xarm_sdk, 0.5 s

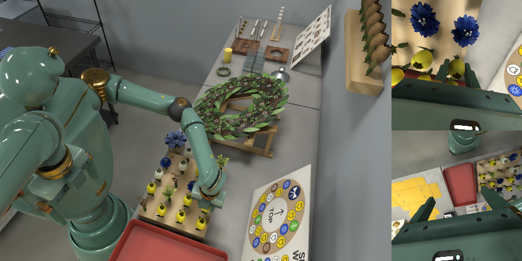R 307 -165 432, 0 0 -100, 0 100 0, 110. L 538 80 64, -7 2 -100, 100 1 -7, 34. Base. Camera 662 -338 971, -24 62 -75, 94 35 -1
right.set_servo_cartesian([307.2, -164.6, 431.6, -180.0, -0.1, 180.0])
right.set_gripper_position(850)
left.set_servo_cartesian([537.9, 79.8, 64.4, -176.0, -1.0, 90.5])
left.set_gripper_position(264)
base.move(0.0, 0.0, 0.0)

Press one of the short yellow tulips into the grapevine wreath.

right.set_servo_cartesian([307.6, -164.7, 431.6, -180.0, 0.0, 180.0])
left.set_servo_cartesian([539.8, 78.7, 109.2, -176.6, -1.0, 90.6])
left.set_gripper_position(213)
